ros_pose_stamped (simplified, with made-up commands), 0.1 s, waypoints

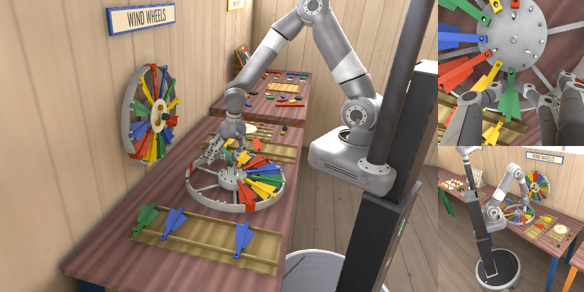R 482 207 882, 4 1 -100, 53 85 4, 8, tips 0 -18 175, 30 95 176, 0 14 178, -30 95 177. Base. Camera -291 1059 1520, 63 -63 -46, -70 -71 2
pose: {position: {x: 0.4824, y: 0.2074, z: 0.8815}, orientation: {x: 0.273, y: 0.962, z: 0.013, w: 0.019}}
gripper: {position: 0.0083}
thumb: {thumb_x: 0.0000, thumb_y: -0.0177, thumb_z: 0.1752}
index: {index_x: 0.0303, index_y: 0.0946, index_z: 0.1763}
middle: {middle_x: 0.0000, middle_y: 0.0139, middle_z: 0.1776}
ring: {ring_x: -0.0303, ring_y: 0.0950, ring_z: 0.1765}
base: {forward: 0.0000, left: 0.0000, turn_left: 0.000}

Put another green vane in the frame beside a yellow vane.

pose: {position: {x: 0.4814, y: 0.2077, z: 0.8749}, orientation: {x: 0.274, y: 0.961, z: 0.013, w: 0.019}}
gripper: {position: 0.0000}
thumb: {thumb_x: 0.0000, thumb_y: -0.0083, thumb_z: 0.1715}
index: {index_x: 0.0303, index_y: 0.0941, index_z: 0.1764}
middle: {middle_x: 0.0000, middle_y: -0.0011, middle_z: 0.1709}
ring: {ring_x: -0.0303, ring_y: 0.0956, ring_z: 0.1761}
base: {forward: -0.0005, left: 0.0000, turn_left: 0.000}
